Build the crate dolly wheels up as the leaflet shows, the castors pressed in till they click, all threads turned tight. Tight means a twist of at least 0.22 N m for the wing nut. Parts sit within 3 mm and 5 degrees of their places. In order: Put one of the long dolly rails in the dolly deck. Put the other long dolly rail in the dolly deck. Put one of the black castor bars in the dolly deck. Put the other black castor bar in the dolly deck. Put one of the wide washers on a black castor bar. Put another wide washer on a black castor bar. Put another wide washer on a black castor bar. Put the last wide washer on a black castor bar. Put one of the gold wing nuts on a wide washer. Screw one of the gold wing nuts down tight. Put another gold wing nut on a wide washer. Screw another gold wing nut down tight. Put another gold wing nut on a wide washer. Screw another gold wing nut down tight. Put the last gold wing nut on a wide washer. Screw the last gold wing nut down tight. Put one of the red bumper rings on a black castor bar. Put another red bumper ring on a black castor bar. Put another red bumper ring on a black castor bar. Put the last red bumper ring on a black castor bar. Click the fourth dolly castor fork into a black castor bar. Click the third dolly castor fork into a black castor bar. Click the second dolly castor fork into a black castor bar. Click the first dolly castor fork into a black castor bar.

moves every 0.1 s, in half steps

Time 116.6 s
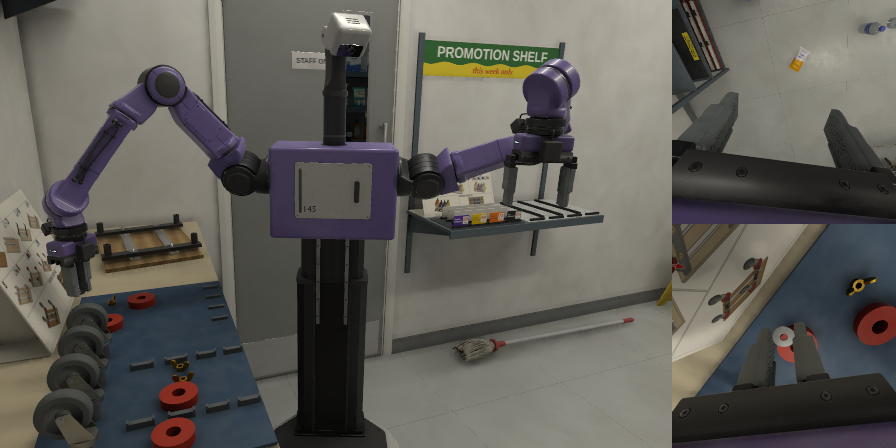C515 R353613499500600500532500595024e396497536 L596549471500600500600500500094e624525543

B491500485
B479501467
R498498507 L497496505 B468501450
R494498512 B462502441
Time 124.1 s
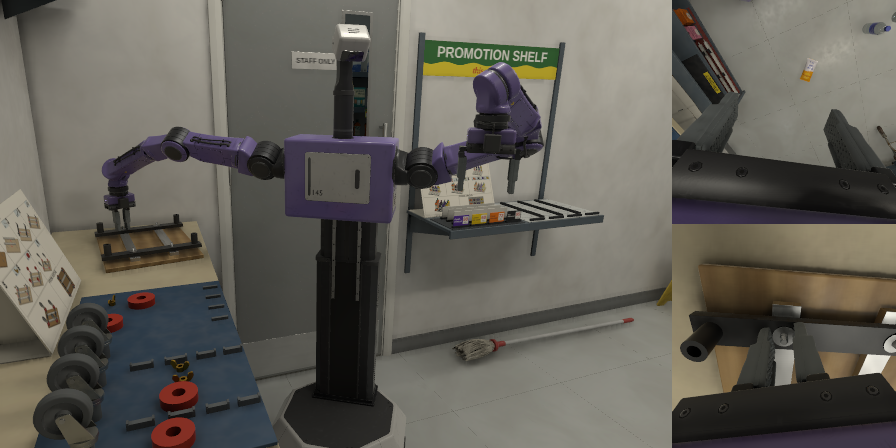C515 R301625667500600500570500571024e371541632 L581549502500600500598500481094e623525567

hold
hold
R500500500
R500492500
R500478500
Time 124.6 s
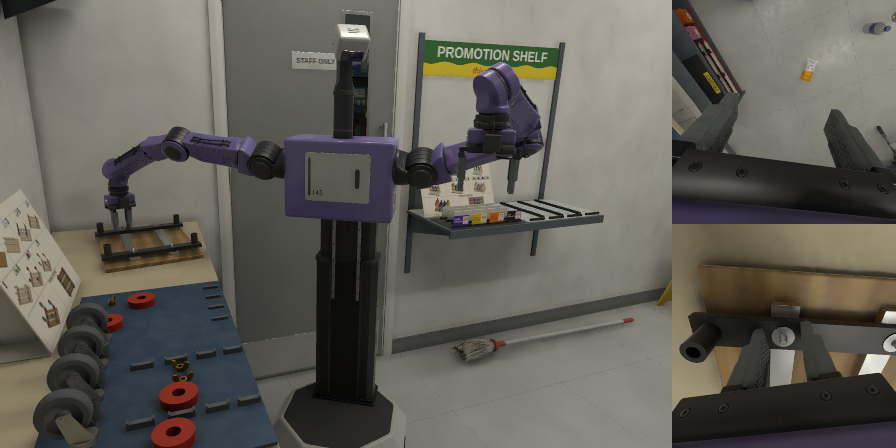C515 R301625667500600500571500571037e371541632 L581549502500600500598500481094e623525567

R503460495500502500500
R509442485500510500500
R518432465501522502500
R532434438501532502500
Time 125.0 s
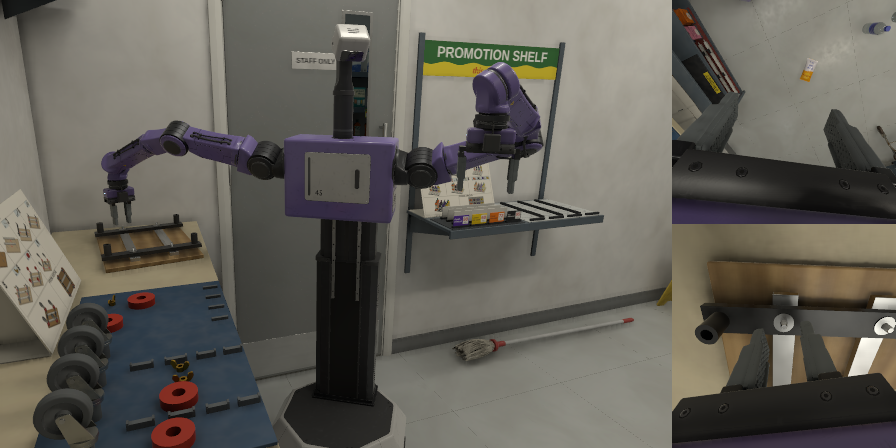C515 R302618665500600500574500567037e372535628 L581549502500600500598500481094e623525567

R548444410504544502500
R560456387507556502500
R569468372507568502500e552422370
R574478366508574501500
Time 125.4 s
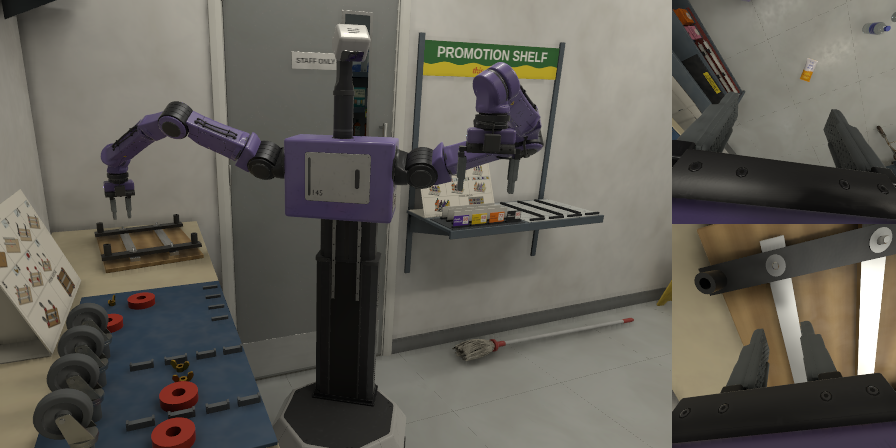C515 R310609650498600503590500544037e378520612 L581549502500600500598500481094e623525567

R574488366508578501500
R574494368507580499500
R573500371509580498500
R573502371509580498500e570498392
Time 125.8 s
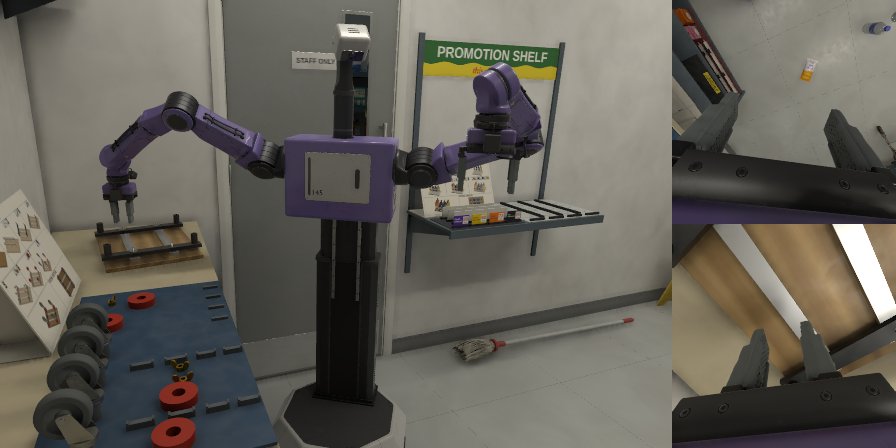C515 R321608629499600508600501503037e388513592 L581549501500600500598500481094e623525567

R575504370509580498500e572504398
R577506366507580497500e573510405
R577510363506576495500
R577514363506572495500
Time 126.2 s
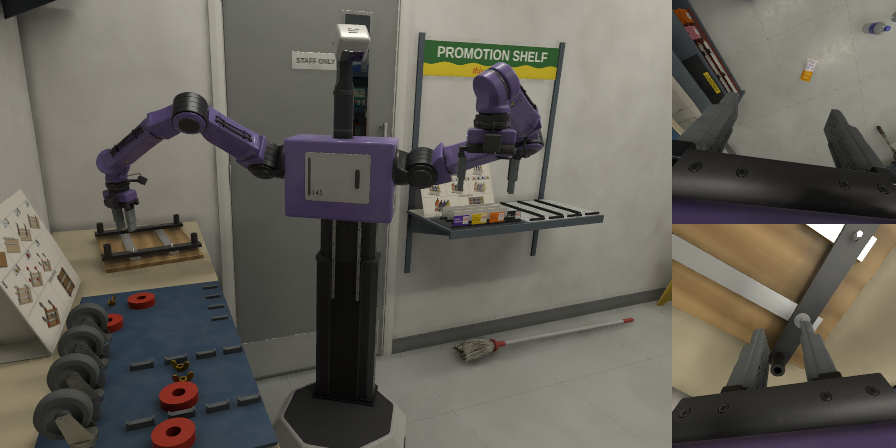C515 R333608608504599512592501461037e400514577 L581549501500600500598500481094e623525567

R570520374506562495500
R563524390505550493500
R549528414503538495500e535518467
R533530442502526496500e520518476
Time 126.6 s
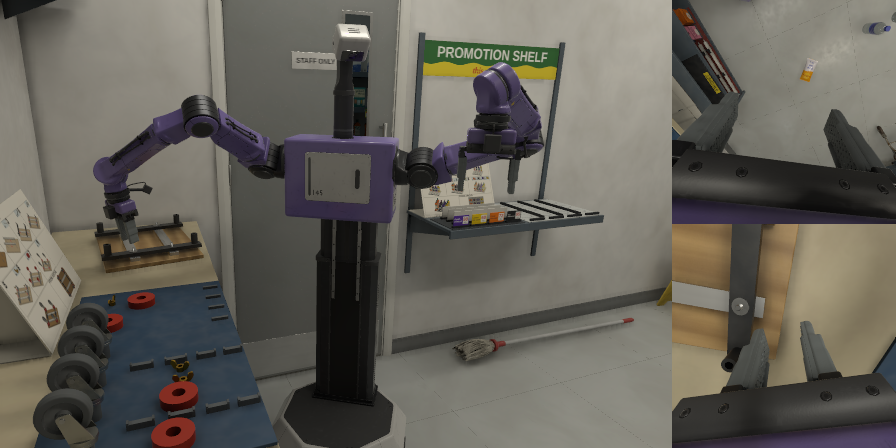C515 R343611590511599513576501435037e409516569 L581549501500600500598500481094e623525567

R519526466e509516485
Re502508493
hold
hold
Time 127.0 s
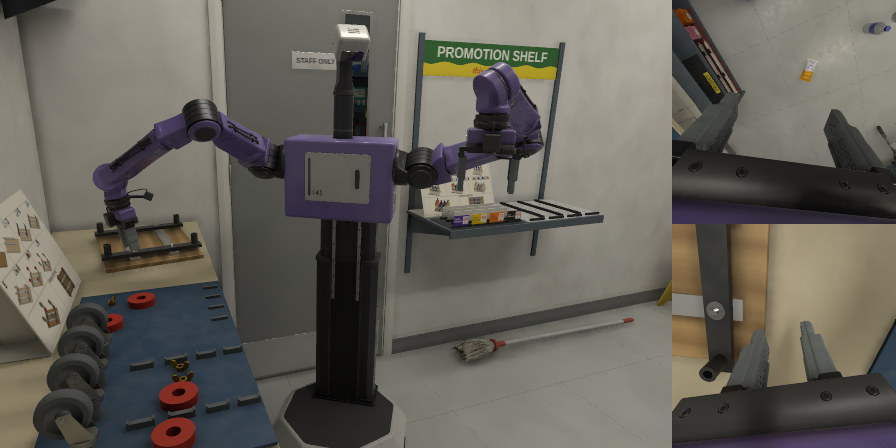C515 R345615586512598513572500431037e410518567 L581549502500600500598500481094e623525567

hold
B501500502
B509500512
R500500500500502500500 B522501528
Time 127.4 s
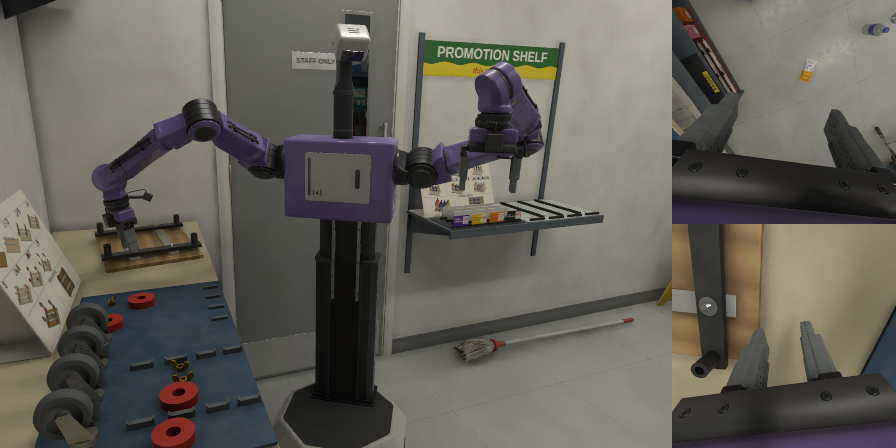C515 R346615581512598513573500432037e410518565 L583548502500600500599500483094e624525567

R501500492 L502502496 B534501543
B538501545
L504506489 B531501537
B517500520
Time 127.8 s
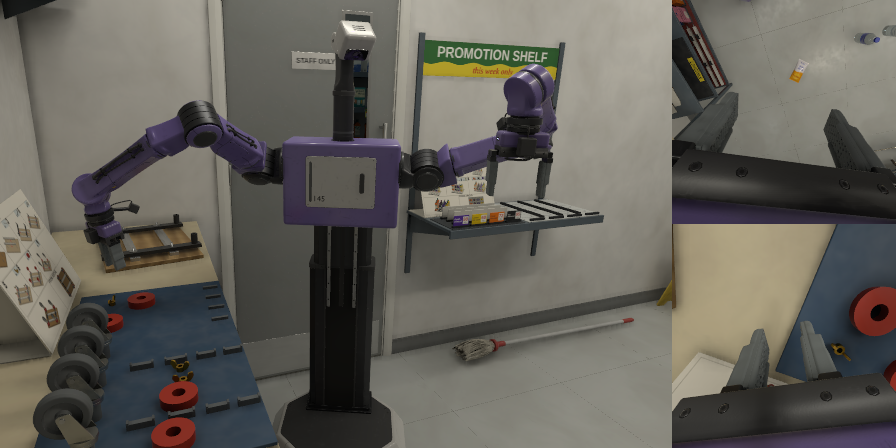C515 R351615546510598515581501441037e417518540 L597550495500600501600500495094e628525568

R497498515 B511500495
L494490521 B518500472
R493502511 B530499456
L492506481 B535498450
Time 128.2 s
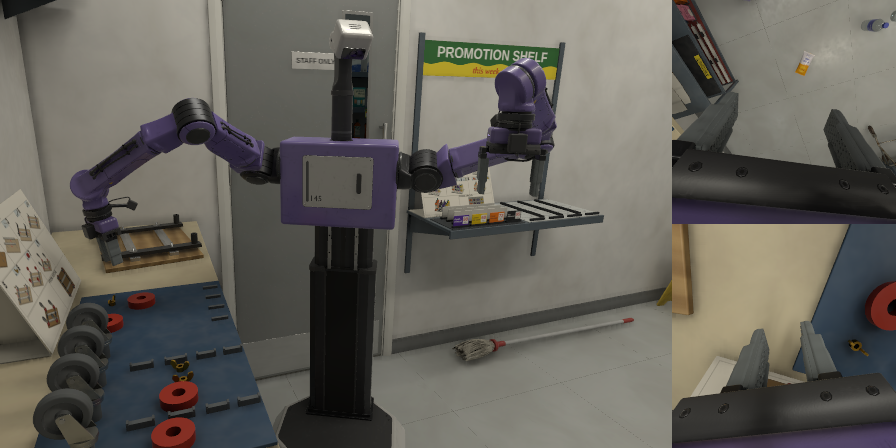C515 R347614554511599513576500436037e412518537 L588547488500600499599500488094e625525554

R497506484 B531499456
B519499475
R503494513
R508492519 L511490530
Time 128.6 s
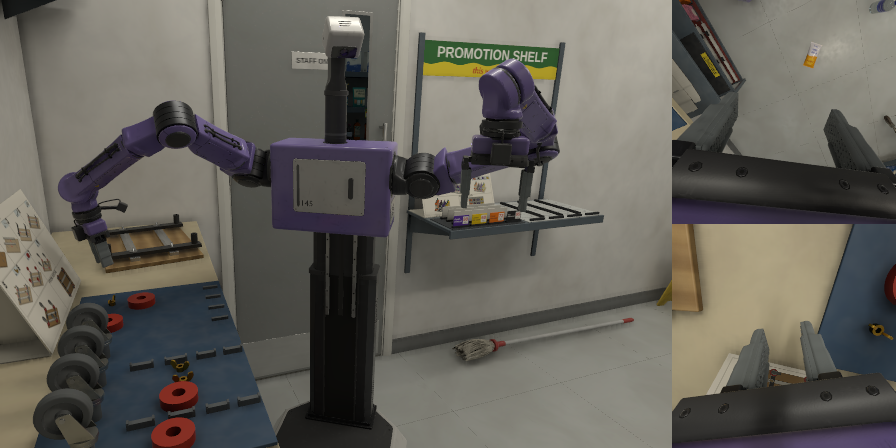C515 R340615555513598513571500429037e405518537 L575549467500600501598500480094e618525534

hold
hold
hold
L493506485
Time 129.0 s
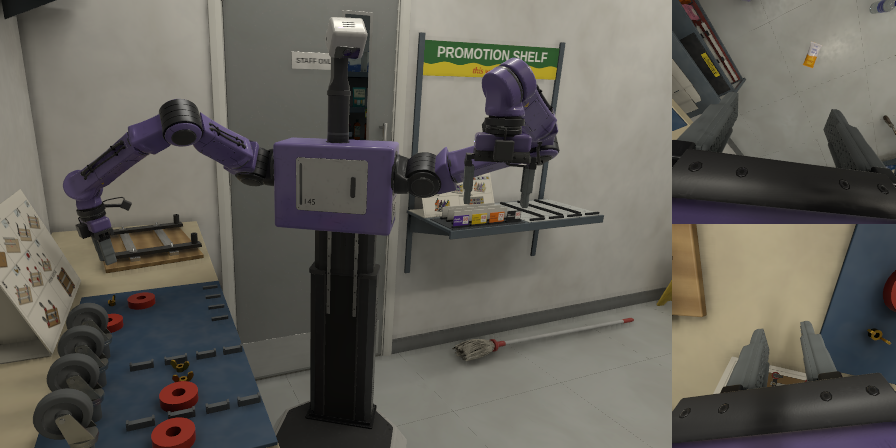C515 R341615556512598513571500429037e405518537 L576549469500600500598500480094e619525535

hold
hold
hold
hold
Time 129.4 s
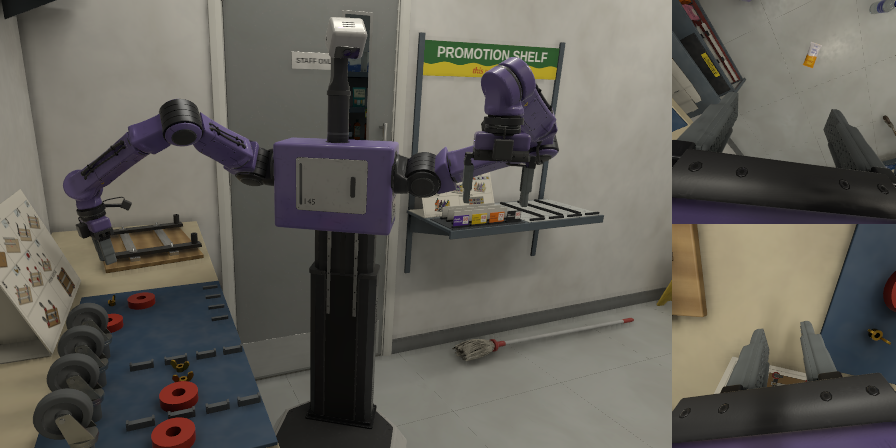C515 R341614557512598512571500429037e405518537 L576548471500600500598500480094e619525535

hold
hold
hold
R503488495500504500500
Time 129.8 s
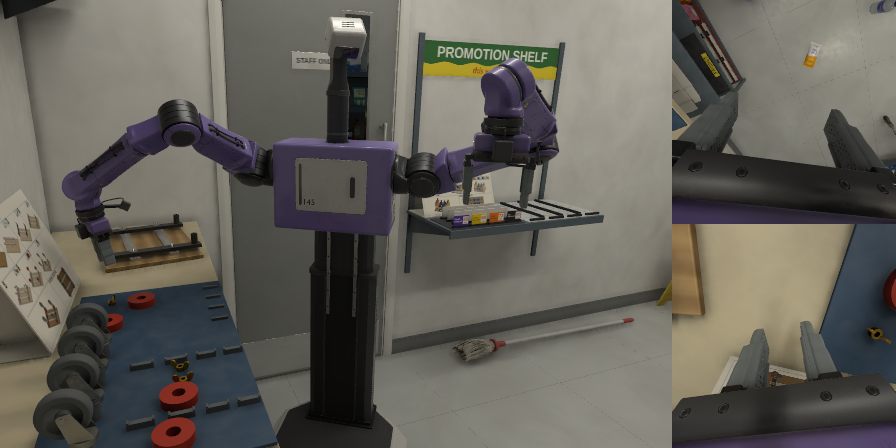C515 R341615556512598513571500429037e405518537 L576549470500600500598500480094e619525535

R509476482502510499500
R518470455503522497500
R527468429503534497500
R539474399505548496500e536494484
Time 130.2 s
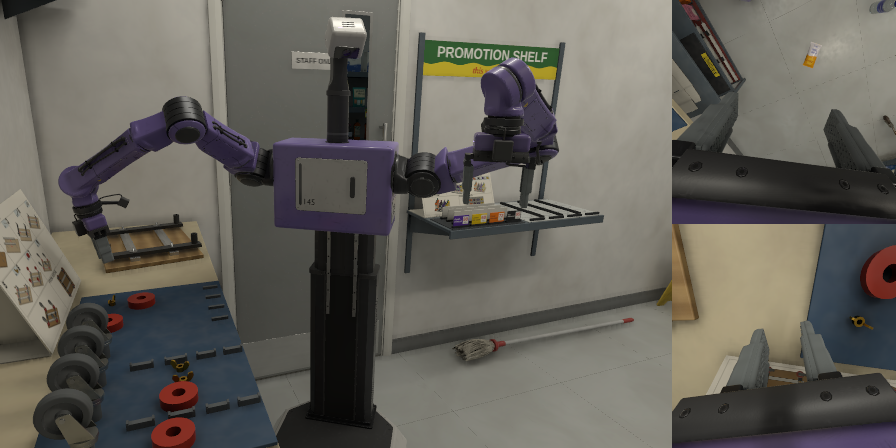C515 R344610549515598512561501421037e408516536 L576549470500600500598500480094e619525535

R547478380503562495500e536498484
R551486369504572492500e529504485
R551490366502578490500e520504489
R551496369502580490500e514504492
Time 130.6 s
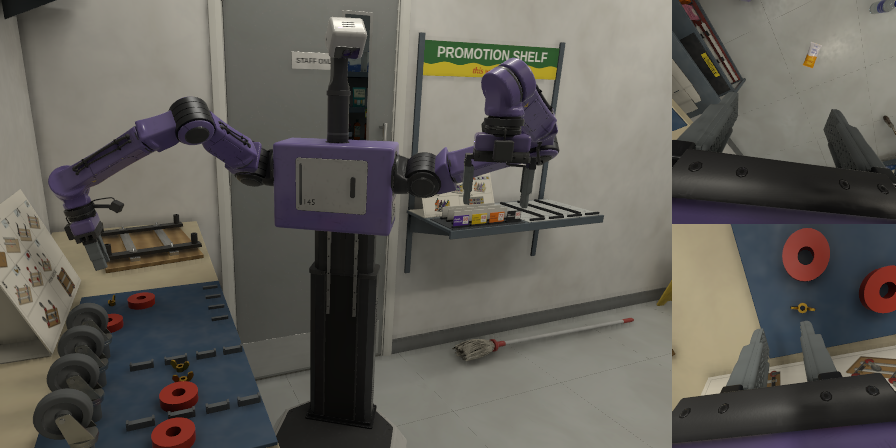C515 R352608528522597507527501404037e413516533 L576549470500600500598500480094e619525535

R549498370500580490500e512502493
R549502373498580491500e511504494
R548502371498580491500e512506493
R548506369498580491500e514508492
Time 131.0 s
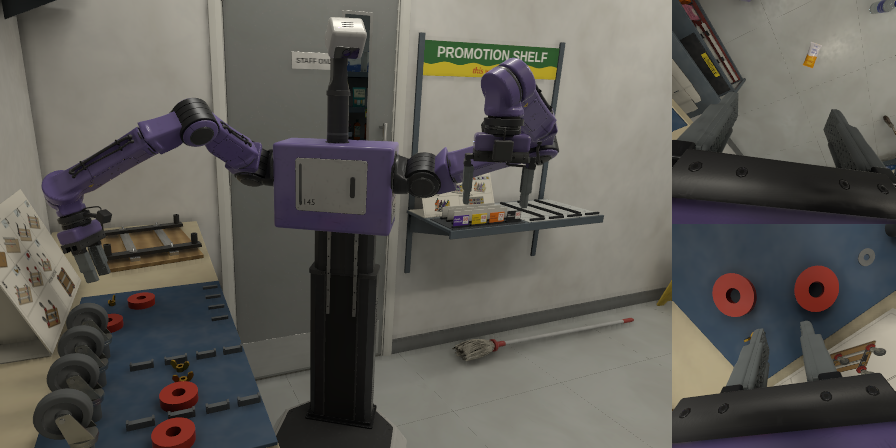C515 R359608511527596498489501401037e416517532 L576549470500600500598500480094e619525535

R548512366495580491500e517512486
R552522363495578491500e520518484
R551532366494574492500e524526478
R547544383495562494500
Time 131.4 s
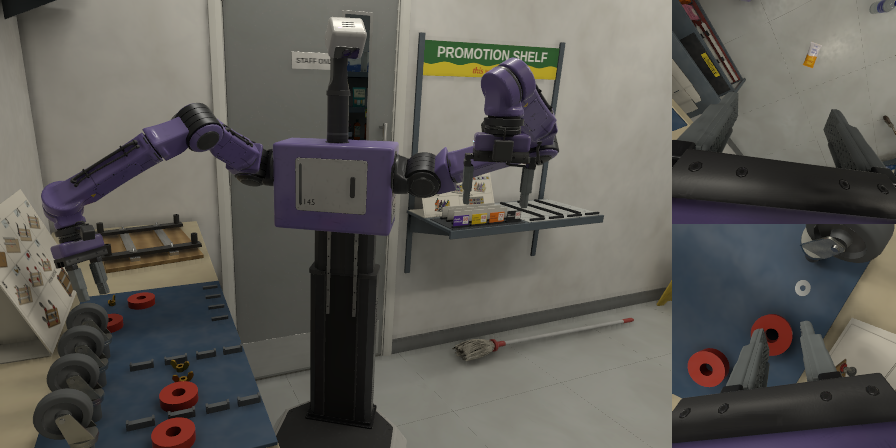C515 R367611487527595483445501417037e419520530 L576549470500600500598500480094e619525535

R540552406495550497500
R528552439496532498500
R518544465
R509530485
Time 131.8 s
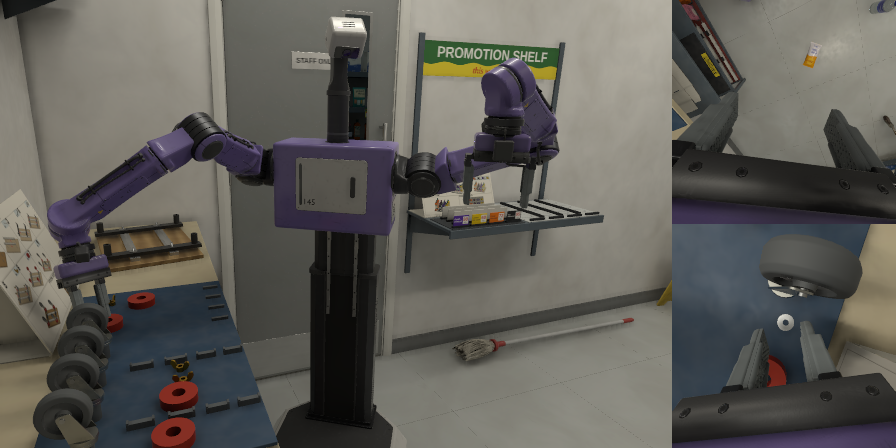C515 R372619477525594477431501427037e421525527 L576549470500600500598500480094e619525535

hold
hold
hold
hold
R506514495500502500500
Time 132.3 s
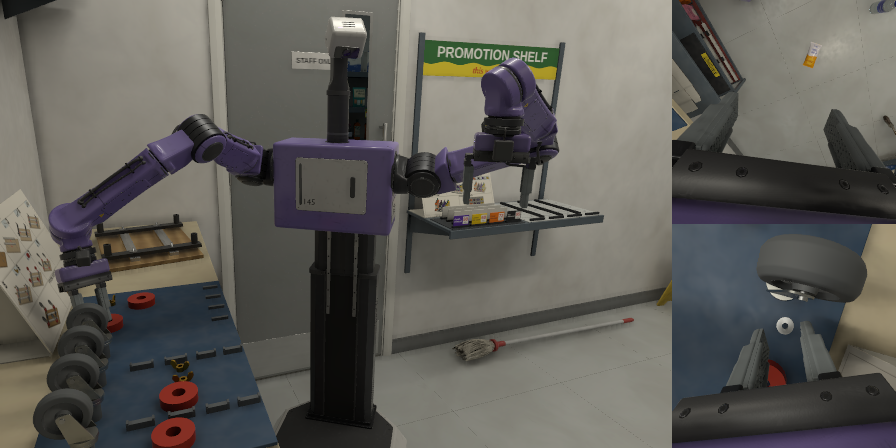C515 R372620477525594477431500428037e421526526 L576549470500600500598500480094e619525535

R512530490
R517546486
R519554485e504536486
R516550487e504532489
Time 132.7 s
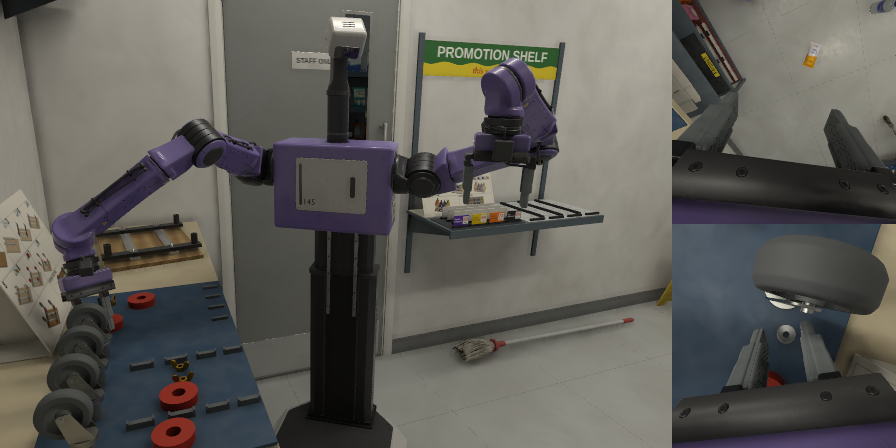C515 R374625475525594477430501428037e421529525 L576549470500600500598500480094e619525535

R511538491e502528490
R506526495
hold
R502508499
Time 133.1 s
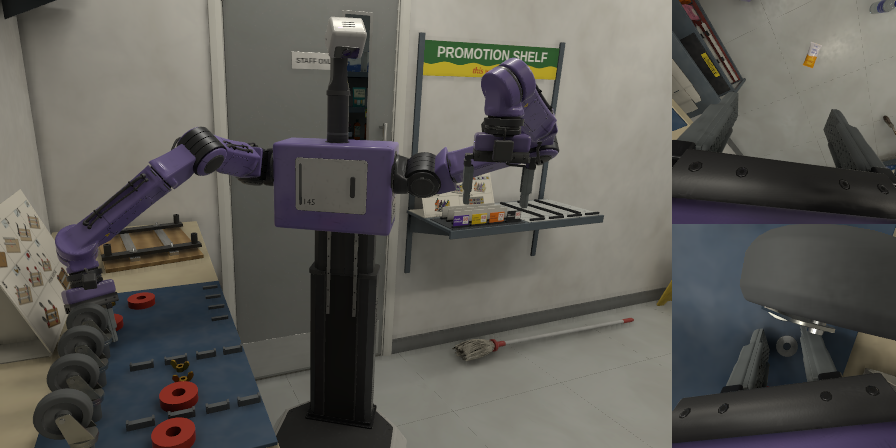C515 R376632474525594477430501428037e421533524 L576549470500600500598500480094e619525535

hold
R500502500
hold
R500502500500500500484
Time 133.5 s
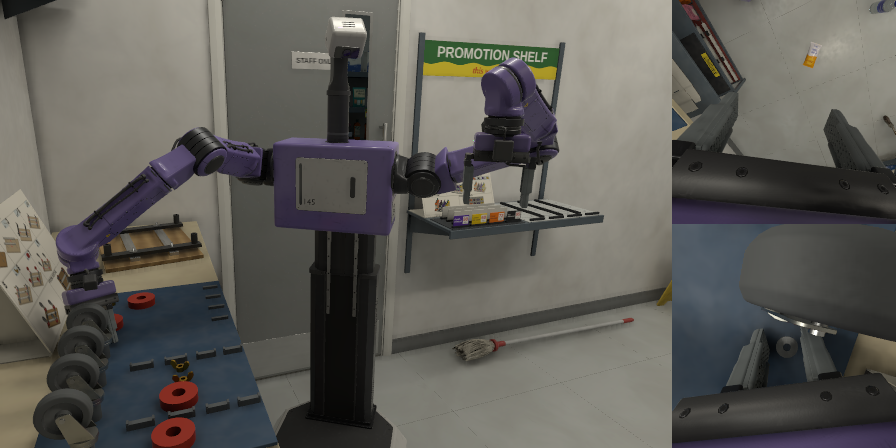C515 R376632474525594476430500428036e421533524 L576549470500600500598500480094e619525535

hold
R500502500
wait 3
R495488504
R493470511
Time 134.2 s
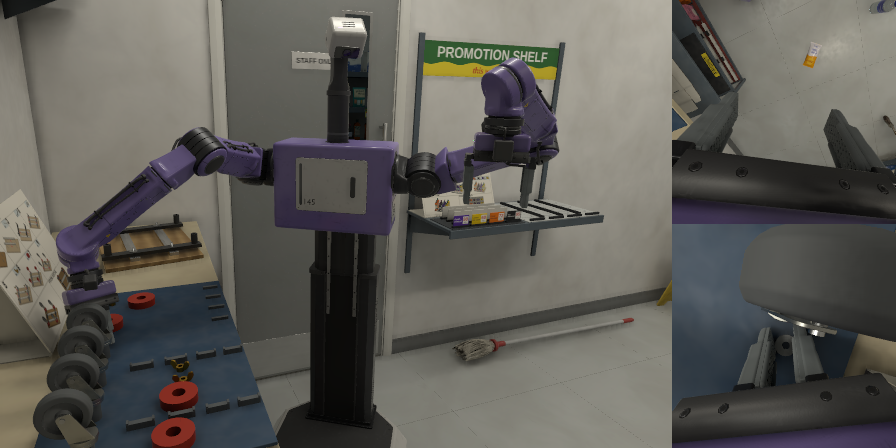C515 R376632474525594477430500428022e421533524 L576549470500600500598500480094e619525535

R486444524500494500500
R483426539500490500500
R478416562500482500500e503440523
R477416586502478499500e503438526
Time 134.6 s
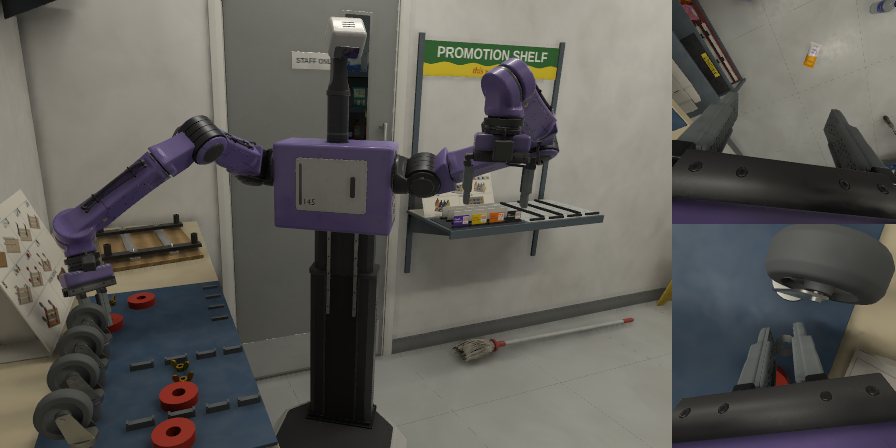C515 R374622479525594477433500425022e421525526 L576549470500600500598500480094e619525535

R477422611502472499500e504434530
R477432631502468499500e500434536
R480444650500464500500e498438535
R482454659502460499500e495448535
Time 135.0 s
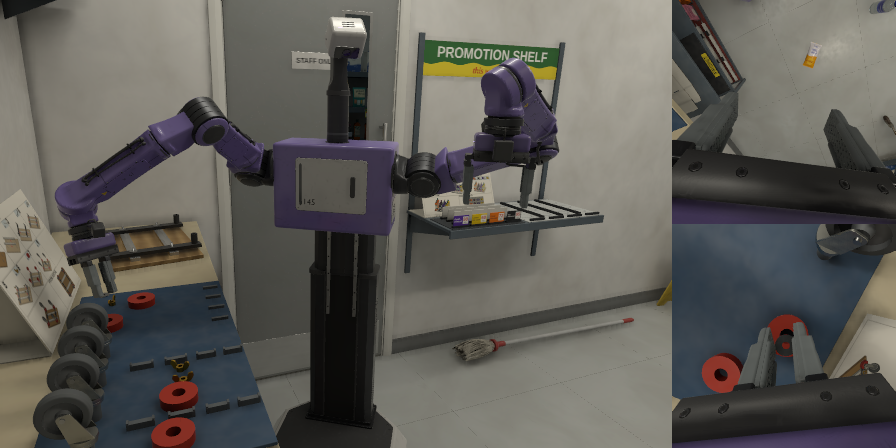C515 R370610497528594482446500416022e422515531 L576549470500600500598500480094e619525535

R485464666502456499500e492456532
R488472667502454499500e490466529
R489480668502454499500e486472524
R490484670502452499500e484480521
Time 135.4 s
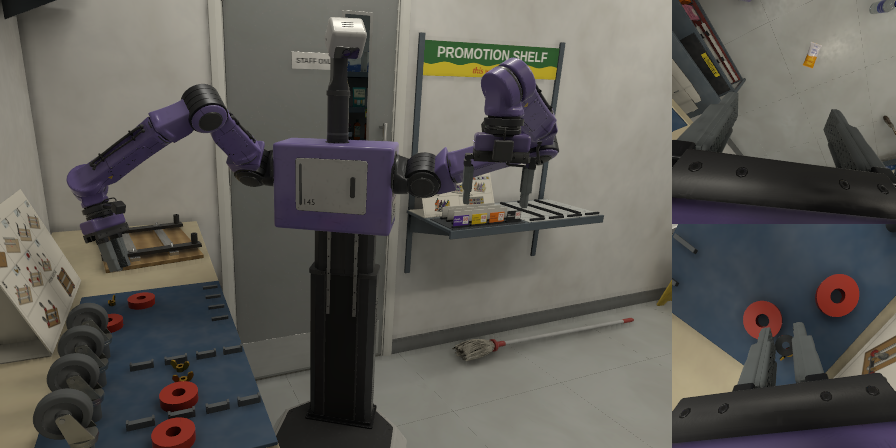C515 R367605523532594489468500405022e420508536 L576549470500600500598500480094e619525535

R490490670502452499500e478488518
R492494671502450499500e474494516
R492496671502450499500e470498514
R492500671503452500500e466504512
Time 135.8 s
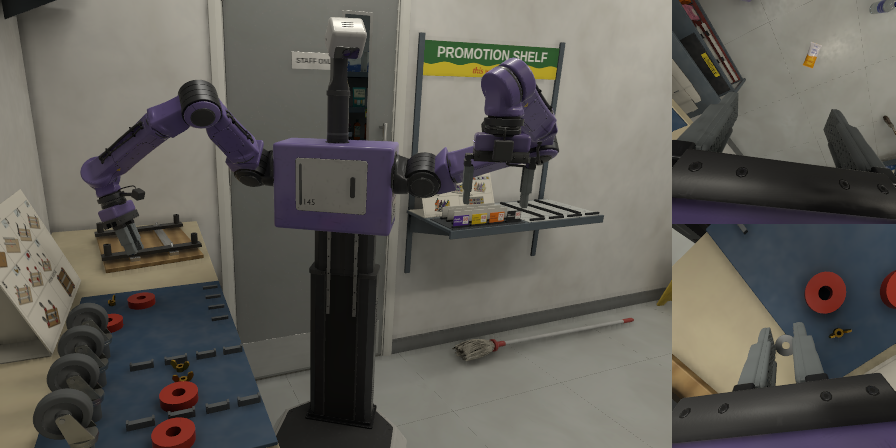C515 R366604550534594497493499400022e417506539 L576549470500600500598500480094e619525535

R492502671503452500500e459508513
R492502671503454500500e454512514
R490504672503454500500e447514517
R490506672503456500500e439516523
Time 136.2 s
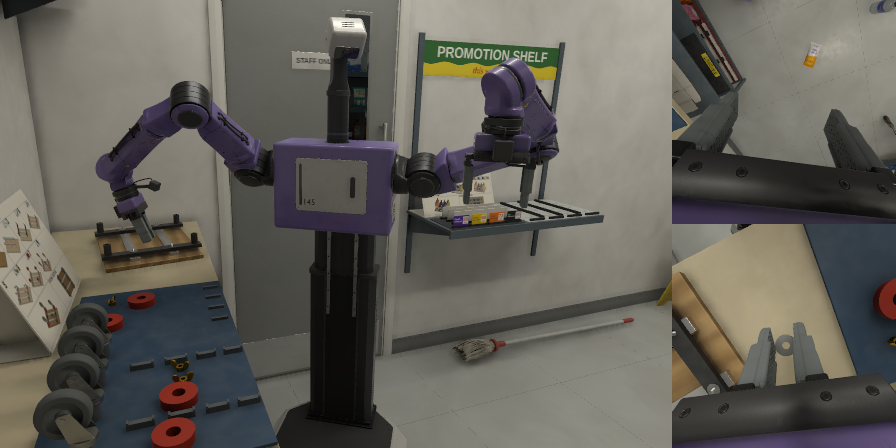C515 R364604577533594506519499402022e409508542 L576549470500600500598500480094e619525535

R490508672503458500500e431518530
R490510670503460500500e428522538
R493516663503466500500e424524543
R493520650503470500500e427526549
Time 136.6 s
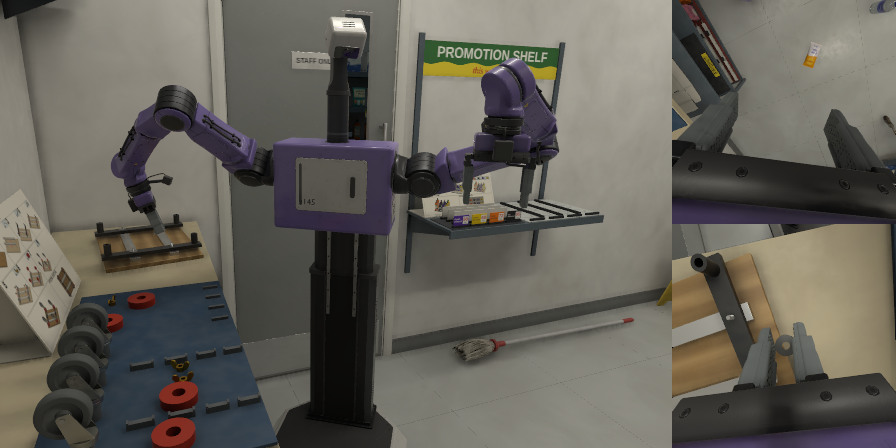C515 R363605600531594512537499407022e398510548 L576549470500600500598500480094e619525535

R494528626503476500500e434526546
R495532596503482500500e445526540
R498536561503488500500e460524527
R498536532e474520516
